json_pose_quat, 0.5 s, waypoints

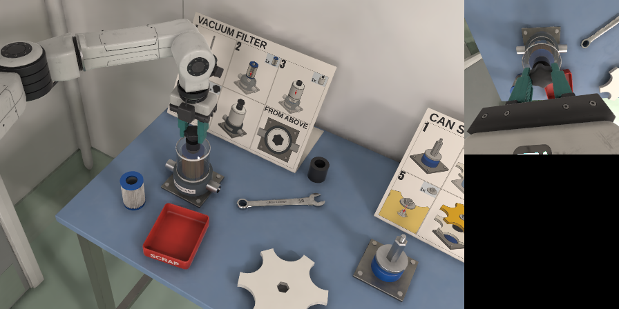R 906 -98 186, 0 0 -100, 14 -99 0, 36. Camera 185 -575 1065, 60 31 -74, 51 -86 6
{"arm": {"position": [0.906, -0.098, 0.186], "rotation": [0.001, -0.997, -0.071, -0.001], "gripper": 0.036}}

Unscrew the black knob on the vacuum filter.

{"arm": {"position": [0.906, -0.098, 0.187], "rotation": [0.001, -0.843, -0.537, 0.000], "gripper": 0.000}}
